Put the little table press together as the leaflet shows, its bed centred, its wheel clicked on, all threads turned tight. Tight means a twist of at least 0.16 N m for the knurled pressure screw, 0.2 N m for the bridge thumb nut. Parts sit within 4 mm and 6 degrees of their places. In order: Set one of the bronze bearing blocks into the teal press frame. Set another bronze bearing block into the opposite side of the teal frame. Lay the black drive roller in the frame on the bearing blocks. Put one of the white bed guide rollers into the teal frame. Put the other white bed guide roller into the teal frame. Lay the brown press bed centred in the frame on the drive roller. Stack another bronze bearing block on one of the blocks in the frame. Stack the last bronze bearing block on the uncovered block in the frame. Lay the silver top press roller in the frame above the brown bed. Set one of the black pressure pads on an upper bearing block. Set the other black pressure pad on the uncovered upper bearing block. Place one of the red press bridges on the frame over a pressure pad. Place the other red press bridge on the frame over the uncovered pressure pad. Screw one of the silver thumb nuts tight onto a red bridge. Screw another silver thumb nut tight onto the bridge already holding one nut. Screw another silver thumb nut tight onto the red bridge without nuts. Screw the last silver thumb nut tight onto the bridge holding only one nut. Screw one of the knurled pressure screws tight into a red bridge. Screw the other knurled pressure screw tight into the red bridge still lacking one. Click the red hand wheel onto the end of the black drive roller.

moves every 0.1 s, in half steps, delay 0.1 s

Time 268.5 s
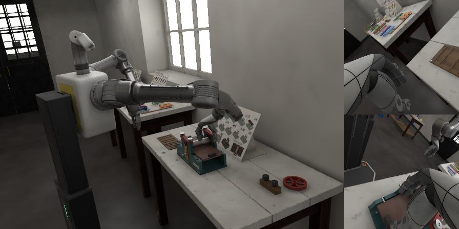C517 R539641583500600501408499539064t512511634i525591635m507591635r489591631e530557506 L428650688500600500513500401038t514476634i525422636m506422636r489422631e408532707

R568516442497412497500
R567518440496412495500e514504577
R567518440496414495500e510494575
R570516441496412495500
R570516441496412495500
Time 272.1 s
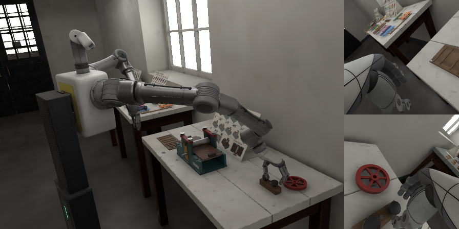C517 R606673529500600500581500441040t514523634i525579635m506580635r489580632e530564512 L428650688500600500513500401038t514476634i525422636m506422636r489422631e408532707

R496514500t501508500i500490500m500490500r500495500
Rt501507500i500495500m500495500r500494500
Rt500498500i500499500m500501500r500495500
Rt500506498i499496498m500499499r500495500
Rt501513496i499492497m500496498
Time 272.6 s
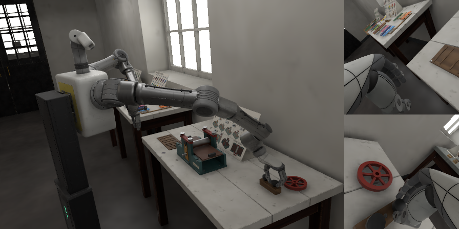C517 R606676530500600500581500441027t515528634i525571636m506572635r489568632e530566513 L428650688500600500513500401038t514476634i525422636m506422636r489422631e408532707

Rt501519495i499490497m500495498
Rt500511497i499494498m500497499r500499500
Rt500511497i499493498m500496499r500498500
Rt500511497i499492498
Rt500511498
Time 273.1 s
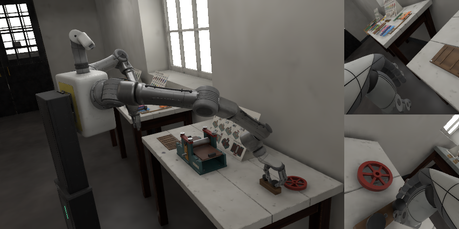C517 R606676530500600500581500441024t515530633i525570635m507571635r489566632e530566513 L428650688500600500513500401038t514476634i525422636m506422636r489422631e408532707

Rt500511498
R496494500t500511497
Rt500511497
Rt500512497
Rt500511497
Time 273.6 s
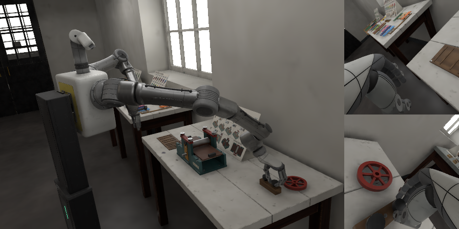C517 R606676529500600500581500441024t515530634i525570635m507571635r489565632e530565512 L428650688500600500513500401038t514476634i525422636m506422636r489422631e408532707

Rt500511497
R496486500t500511497
R496464500t500511497
R487442510500498500500t500511497
R468424526500492500500t500511497
R445424548500486500500t500512497
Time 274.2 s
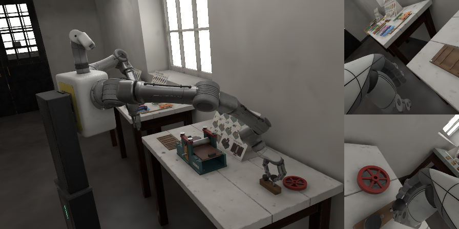C517 R604665532501600500582500443024t515530634i525570635m507571635r489565632e530555508 L428650688500600500513500401038t514476634i525422636m506422636r489422631e408532707

R424438564498480501500t501514496i499491497m500495498
R414452575498476501500t501516495i499490497m500494498
R411460579501474502500t501517495
R410464581501472502500t501518495i498489497m500493498r500499500e499468507
R409464580499472503500t501518495e501470517
